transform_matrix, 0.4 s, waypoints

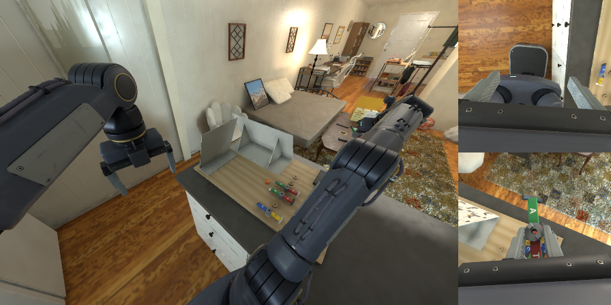R 151 -855 345, 40 -51 -77, -79 -62 0, 27. L 374 -52 407, 0 0 -100, 0 -100 0, 110. Base. Camera 40 -55 701, 62 -47 -62, -60 -80 0
right matrix: 0.471 -0.788 0.397 0.151 -0.604 -0.616 -0.506 -0.855 0.643 -0.001 -0.766 0.345; gripper: 0.027
left matrix: 1.000 0.000 -0.002 0.374 0.000 -1.000 0.002 -0.052 -0.002 -0.002 -1.000 0.407; gripper: 0.110
base: 0.000 0.000 0.000

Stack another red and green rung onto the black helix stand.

right matrix: 0.471 -0.788 0.397 0.151 -0.604 -0.616 -0.505 -0.854 0.643 -0.002 -0.766 0.334; gripper: 0.000
left matrix: 1.000 0.000 -0.002 0.374 0.000 -1.000 0.001 -0.052 -0.002 -0.001 -1.000 0.407
